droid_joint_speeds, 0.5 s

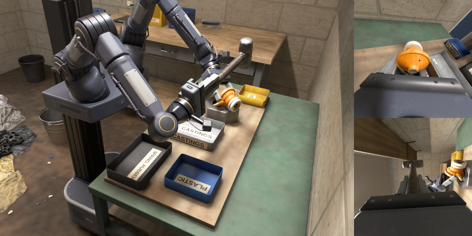R joints 16 50 -10 73 91 97 -36, 610 -201 1147, 30 91 28, 4 28 -96, 25. L joints -47 57 -51 104 -54 -43 68, 607 11 993, 68 -52 -53, -47 -85 24, 83. Torso joints 551. Base. Camera 812 -927 1501, -34 77 -55, 90 43 4

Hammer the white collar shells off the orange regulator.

[0.03, -0.09, 0.11, 0.02, 0.19, 0.09, 0.10, 1.00, -0.01, 0.00, 0.00, 0.01, 0.01, 0.00, -0.01, 0.32, 0.001, 0.000, 0.000, 0.000]
